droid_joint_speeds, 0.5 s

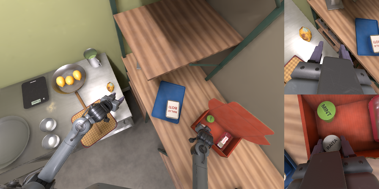R joints -20 0 9 95 19 -45 14, 371 -404 41, 43 -34 -84, -63 -78 0, 53. L joints -17 25 -12 123 -17 -53 31, 443 194 230, 68 -18 -71, -26 -97 0, 50. Torso joints 622. Base. Camera 215 9 929, 36 6 -93, 16 -99 0

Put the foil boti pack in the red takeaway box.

[-0.04, 0.00, -0.01, 0.14, 0.04, -0.10, -0.04, 0.28, 0.00, 0.00, 0.00, 0.00, 0.00, 0.00, 0.00, 0.47, 0.000, 0.000, 0.000, 0.000]
